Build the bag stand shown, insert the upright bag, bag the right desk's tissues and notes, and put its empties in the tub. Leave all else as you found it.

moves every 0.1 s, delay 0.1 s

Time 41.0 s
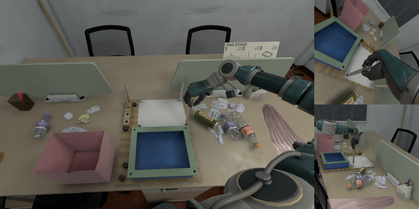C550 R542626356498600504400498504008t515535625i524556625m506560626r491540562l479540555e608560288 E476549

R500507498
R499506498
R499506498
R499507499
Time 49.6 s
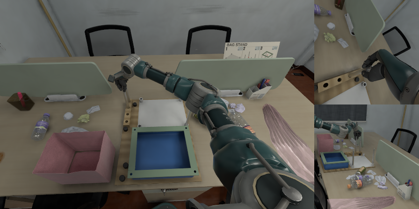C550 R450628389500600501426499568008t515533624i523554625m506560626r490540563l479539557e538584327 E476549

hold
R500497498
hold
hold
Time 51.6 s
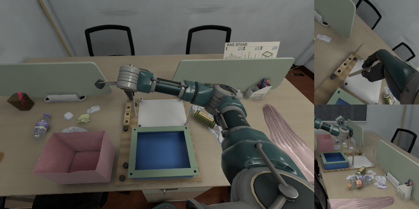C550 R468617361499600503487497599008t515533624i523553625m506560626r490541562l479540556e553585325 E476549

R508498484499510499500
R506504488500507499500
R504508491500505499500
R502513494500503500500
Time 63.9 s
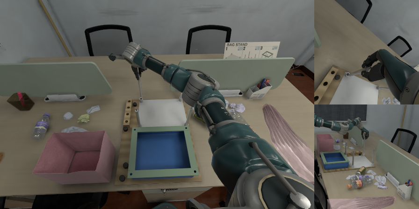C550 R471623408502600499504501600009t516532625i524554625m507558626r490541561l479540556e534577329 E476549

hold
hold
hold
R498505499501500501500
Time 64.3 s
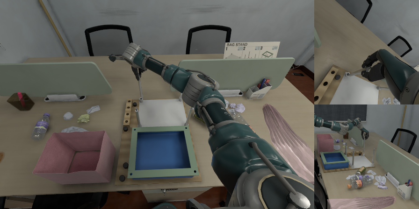C550 R471623408502600499504501600009t516532625i524554625m507558626r490541561l479540556e534578329 E476549

R497511500502500502500
R498513500
R498510499501500501500
R499507498
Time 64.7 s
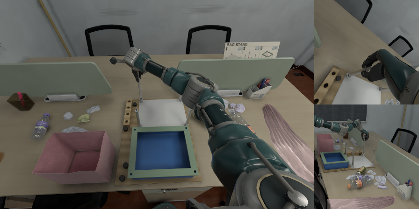C550 R470627408500600501504499600009t516532625i524554625m507558626r490541561l479540556e533580328 E476549

R499507498
R500506499
R499508498
R500511498
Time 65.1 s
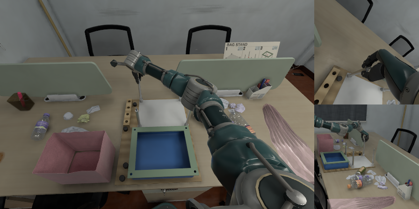C550 R470630408500600501504499600009t516532625i524554625m507558626r490541561l479540556e533581328 E476549

R500514498
R500514499
R500511499
R500506498
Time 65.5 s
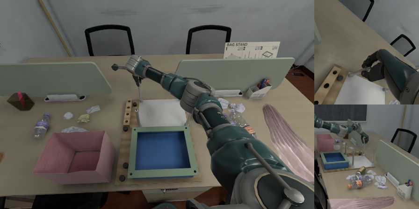C550 R470636408500600501504499600009t516532625i524554625m507558626r490541561l479540556e532583327 E476549

R500502498
hold
hold
hold
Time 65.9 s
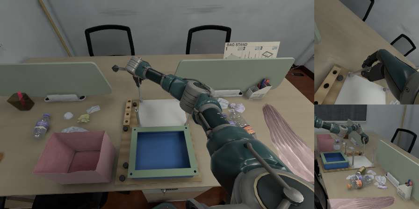C550 R470637408500600501504499600009t516532625i524554625m507557626r490541561l479540556e532584327 E476549

Rt500503499m500498499
Rt501500500i500499500m500499500
Rt500499500i500501500m500501500
Rt500498500i500502500m500502500
Rt500498500i500503500m500503500
Rt500497500i500504500m500503500
Rt499493500i500511500m500508500r500500502l500500501
Rt499493499i500513500m500510499l500499502
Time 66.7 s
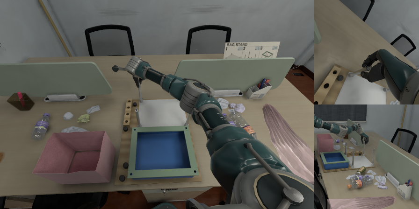C550 R470637408500600501504499600015t516529625i524557625m507560626r490541561l479540556e532584327 E476549

Rt499496499r500500502l500499503
Rm500504500r500500502
Ri499501500r500500502
Rr500500502l501500501
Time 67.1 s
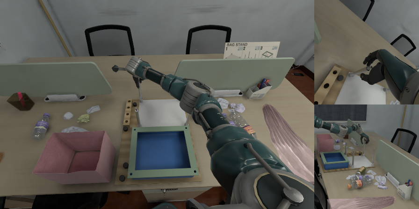C550 R470637408500600501504499600031t515524624i524570625m507570625r490540564l478539558e532584327 E476549

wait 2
R500491498
R500482498
R500470498
R501464498t500499500i500501500m500501500
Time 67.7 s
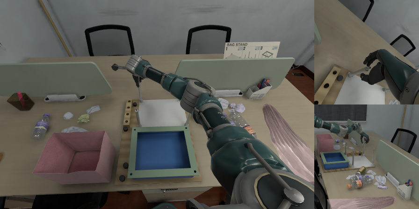C550 R470633408500600501504499600032t515523624i523570625m507570625r490540566l479539559e533582327 E476549

R507464495499501497500e505483505
R513471492499501493500e506483505
R521481488498501489500
R526489486497500486500
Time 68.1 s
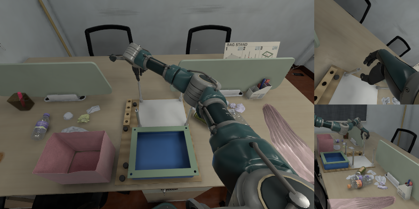C550 R473621407504600501505499600033t515523624i523570625m507571625r490540566l479539559e536577329 E476549

R528493484497501485500
R526494485497501486500
R522496487497501488500
R518496490498500490500
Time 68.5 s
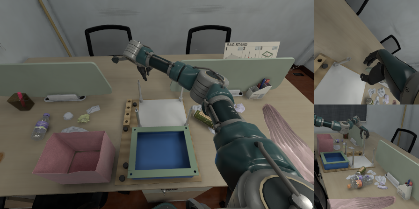C550 R486617401525597496506502600033t515523624i523570625m507571625r490540566l479539559e541574329 E476549

R512497492499500493500
R507498495499500495500
R503499497
hold
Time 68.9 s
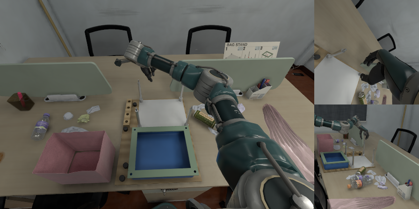C550 R491617399533594495506503600033t515523624i523570625m507571625r490540566l479539559e543574329 E476549

hold
B501503500
B505514500
B511530500
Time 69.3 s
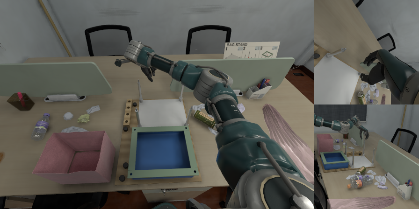C550 R491616399534594494506504600033t515523624i523570625m507571625r490540566l479539559e542574329 E476549

B517545500
B520553501
B521554501
B519548501
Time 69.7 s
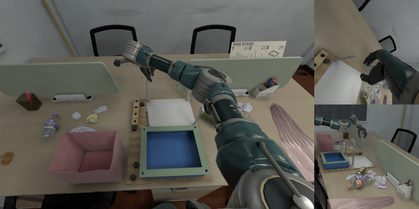C550 R489616398534594494506504600033t515523624i523570625m507571625r490540566l479539559e541574330 E476549

B514537500
B508522500
hold
hold
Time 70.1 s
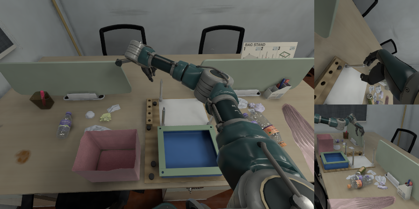C550 R492616399534594494506504600033t515523624i523570625m507571625r490540566l479539559e545574329 E476549

R502500499
hold
hold
hold
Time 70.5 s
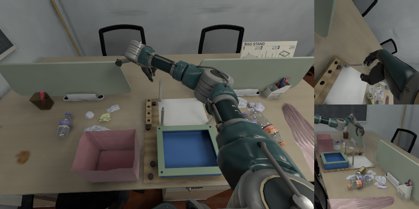C550 R491617399533594494506504600033t515523624i523570625m507571625r490540566l479539559e542574329 E476549

hold
hold
hold
hold
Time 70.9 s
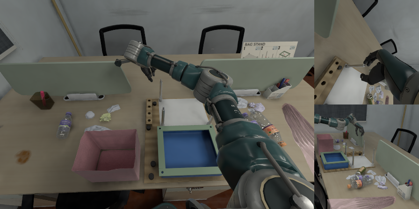C550 R491616398534594494506504600033t515523624i523570625m507571625r490540566l479539559e543574329 E476549

R500507499
R500516499
R501528500
R501536500
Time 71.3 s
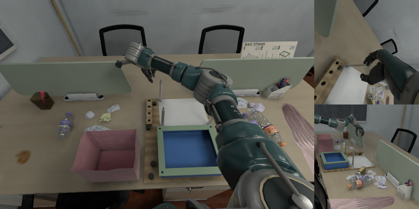C550 R491619399534594494506504600033t515523624i523570625m507571625r490540566l479539559e543575329 E476549

R502543501
R501546500
R501547500
R501547500e490517495
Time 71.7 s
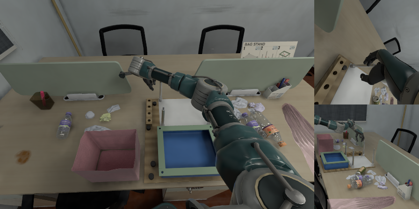C550 R492636399534594494506504600033t515523624i523570625m507571625r490540566l479539559e541582327 E476549

R502544501e489515495
R502540501e488514495
R502533500
R501526500
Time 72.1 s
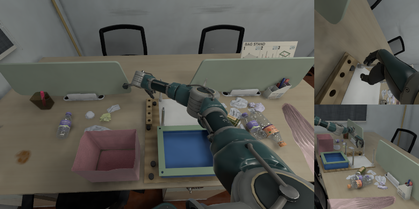C550 R493654400534594494506504600033t515523624i523570625m507571625r490540566l479539559e537589325 E476549

R500517499
R500511499
hold
hold
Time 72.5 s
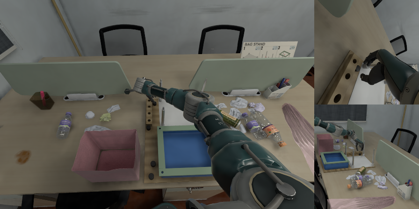C550 R493663401534594494506504600033t515523624i523570625m507571625r490540566l479539559e534592323 E476549

hold
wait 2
R502506501
R504512503500501499500
R504515502
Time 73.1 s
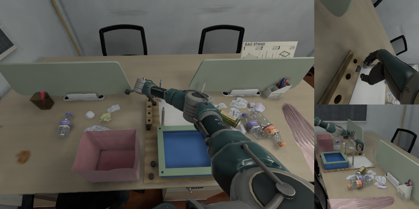C550 R493664401534594494506504600033t515523624i523570625m507571625r490540566l479539559e534593323 E476549

R502512501
R501512500
R500511499
R499512498
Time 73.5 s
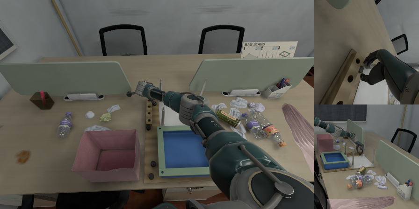C550 R495670402534594494507504600033t515523624i523570625m507571625r490540566l479539559e530595322 E476549

R500510499
R500507499
hold
hold
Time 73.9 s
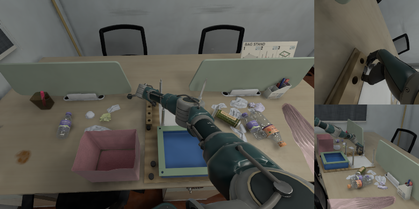C550 R495674403534594494507504600033t515523624i523570625m507571625r490540566l479539559e527596321 E476549

Rt500502500i500498500m500497500
Rt500505500i500496500m500495500
Rm500495500
Rt500504500i500495500m500495500
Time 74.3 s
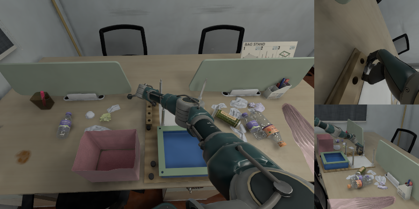C550 R495674403534594494507503600028t515525624i523569625m507568625r490540566l479539559e527596321 E476549

Rt500504500i500495500m500495500
Ri500495500m500495500
Rt500504500i500494500m500494500
Rt499499500i500494500m499500500
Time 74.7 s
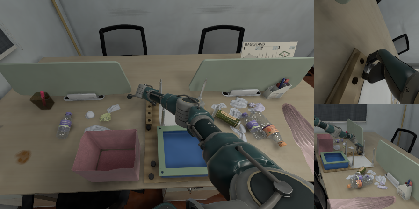C550 R495674403534594494507503600021t515528625i523565626m507562626r490540566l479539559e527596321 E476549

R500500497t500501499i500498499m499498499
Rt500507498i500497498m499496498r500500499l500500499
R500499497r500500497l500500497
R500493498m500497499
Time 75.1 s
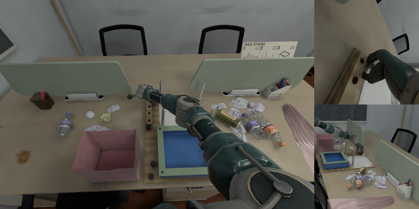C550 R495674402534594494507503600020t515528624i524564625m506561625r490540565l479539559e527596321 E476549

R500485499r500500497
R499479499i499497500r500500497l501501498
R500478498t501505499
R500483498t501504499r500501498l500501498
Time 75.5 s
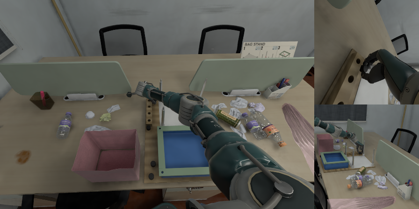C550 R495669402534594494507504600019t515529624i524565626m506561625r490540561l479540556e530595322 E476549

R500488499
R499494499i500497499m500498499
hold
hold
